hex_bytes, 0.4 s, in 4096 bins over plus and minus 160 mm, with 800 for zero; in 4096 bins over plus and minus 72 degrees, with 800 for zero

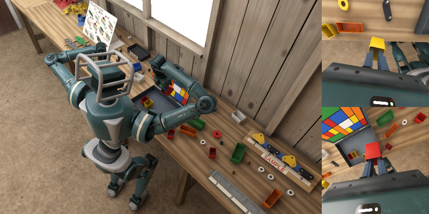R 32 923 895, 19 98 10, 51 -1 -86, 14. L -364 1094 1206, 0 100 0, 51 0 -86, 14. Base. Camera 1274, 1 77 64, 100 -1 0

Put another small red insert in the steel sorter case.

800800800800800800D8F800800800800800800D8088773B7A9
